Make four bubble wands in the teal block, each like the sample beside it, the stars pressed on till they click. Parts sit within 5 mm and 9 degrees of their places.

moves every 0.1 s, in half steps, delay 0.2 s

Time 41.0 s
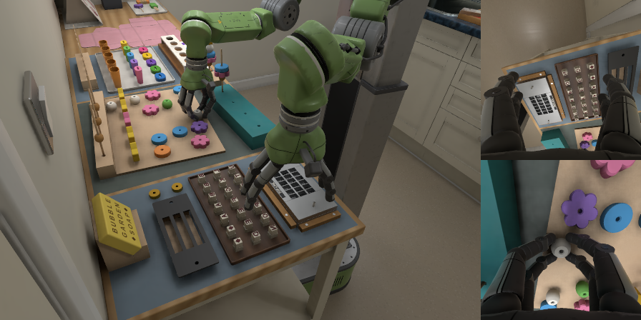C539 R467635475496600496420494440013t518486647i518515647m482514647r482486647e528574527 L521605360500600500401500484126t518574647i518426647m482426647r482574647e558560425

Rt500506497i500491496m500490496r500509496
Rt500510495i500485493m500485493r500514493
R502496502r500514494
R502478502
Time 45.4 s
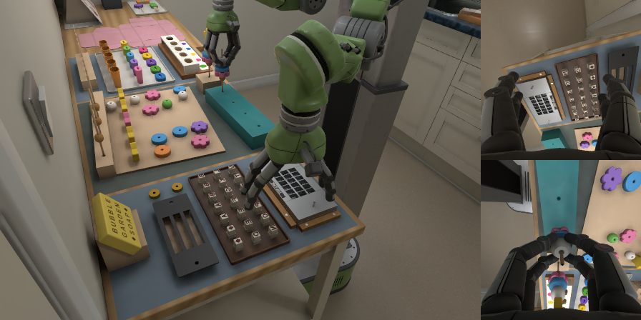C539 R485604502497600497413496450009t519488646i518513646m482511646r482489646e551564540 L521605360500600500401500484126t518574647i518426647m482426647r482574647e558560425

Rt499493500i500505500m500507500r500494500
Rt500486500i500513500m500514500r500486500
Rt500486500i500517500m500518500r500484500
Rt500492501i500510501m500511501r500490501
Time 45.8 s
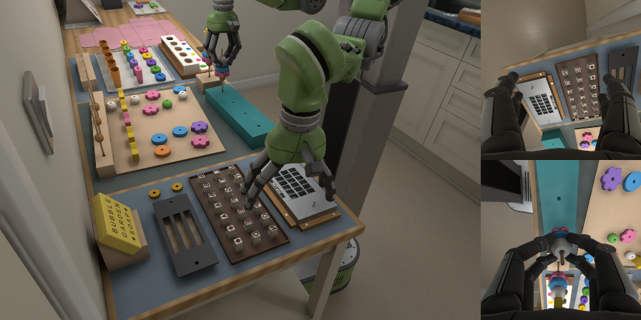C539 R485604502497600497413496450019t518482646i518517646m482516645r482485646e551564540 L521605360500600500401500484126t518574647i518426647m482426647r482574647e558560425

Ri500502501m500504501
Rm500499501
Rt500501500
hold
R502498502
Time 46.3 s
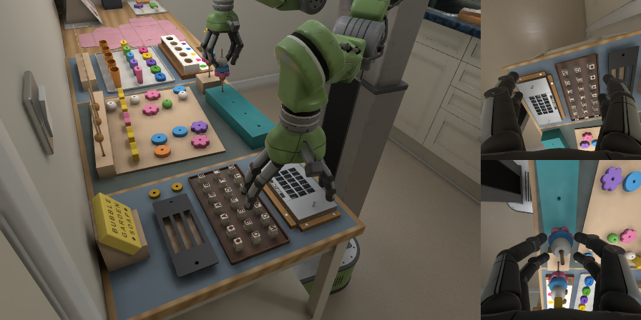C539 R485604502497600497413496450040t519472647i518528647m482528647r482472647e551564540 L521605360500600500401500484126t518574647i518426647m482426647r482574647e558560425

R502496502
R502494500
R502478500498500502500
R500458502497500504500
R500438502497500506500
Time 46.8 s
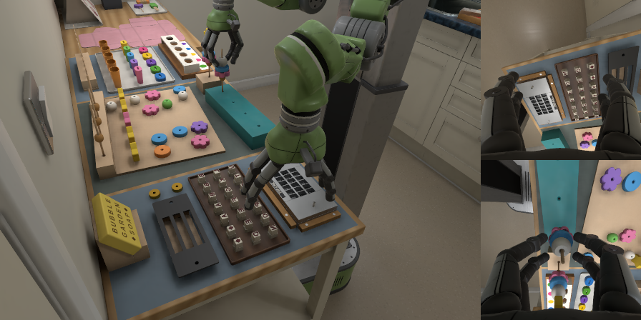C539 R485602502497600496413496451039t519472647i518528647m482528647r482472647e551564540 L521605360500600500401500484126t518574647i518426647m482426647r482574647e558560425

R500430500497500506500
R494444497497496504500
R485466492499492504500
R468490481501482504500
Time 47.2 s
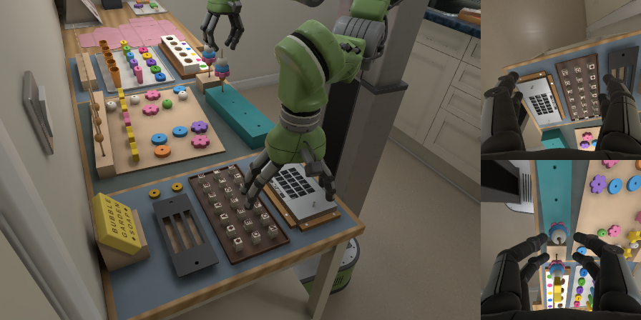C539 R484590502493600494414491450039t519472647i518528647m482527647r482472647e551559539 L521605360500600500401500484126t518574647i518426647m482426647r482574647e558560425

R455508473503472505500
R445518465505466507500
R439522463505464507500e448510472
R437522460505464507500
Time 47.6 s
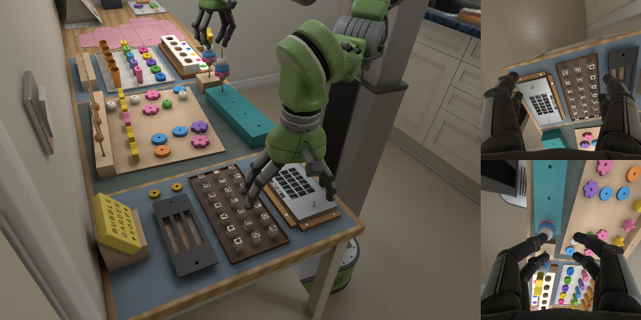C539 R477588498492599495423490437039t519472647i518528647m482527647r482472647e545557536 L521605360500600500401500484126t518574647i518426647m482426647r482574647e558560425

R437522460503464509500
R437524462503464509500
R437522462503464509500
R437522462505462507500
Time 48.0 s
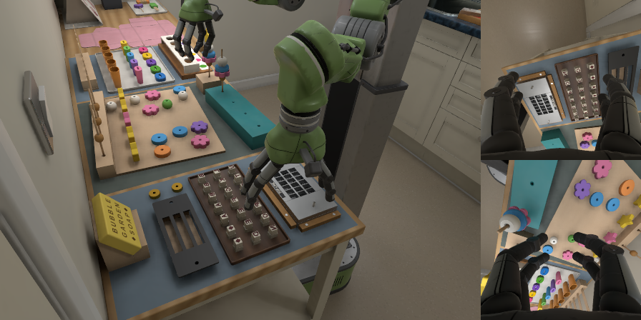C539 R463594489488599496442490419039t519472647i518528647m482527647r482472647e533560530 L521605360500600500401500484126t518574647i518426647m482426647r482574647e558560425

R437522462505462507500
R437522460503462509500
R439522461503464509500
R439522463503464509500
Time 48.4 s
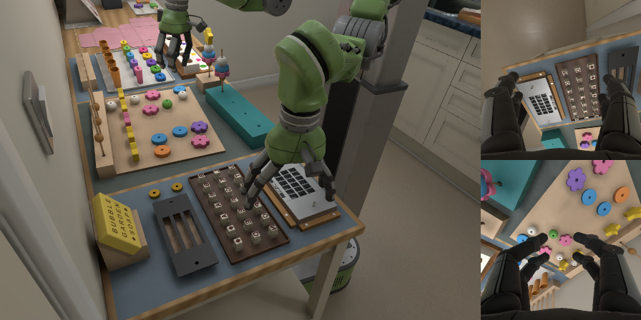C539 R449598481485599496467491406039t519472647i518528647m482527647r482472647e521562523 L521605360500600500401500484126t518574647i518426647m482426647r482574647e558560425

R439522463503462509500
R437524462503462509500
R437524462503464509500
R437522462505464509500e454488471
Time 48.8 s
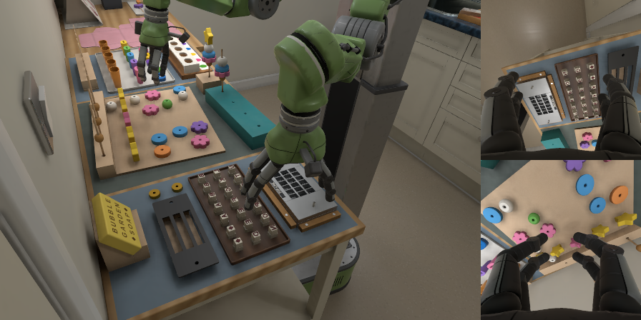C539 R436603472482598495494493400039t519472647i518528647m482527647r482472647e511562516 L521605360500600500401500484126t518574647i518426647m482426647r482574647e558560425

R439522463505464509500e454484471
R441522465503464507500
R444520467503466507500
R457514475501474506500
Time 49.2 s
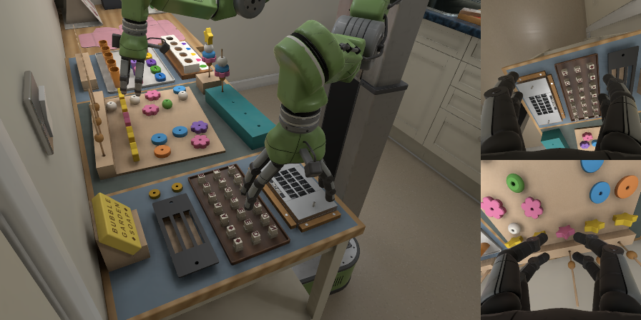C539 R422609463479598493521498402039t519472647i518528647m482527647r482472647e501560510 L521605360500600500401500484126t518574647i518426647m482426647r482574647e558560425

R474510484501484504500
R491504495499492504500
hold
hold
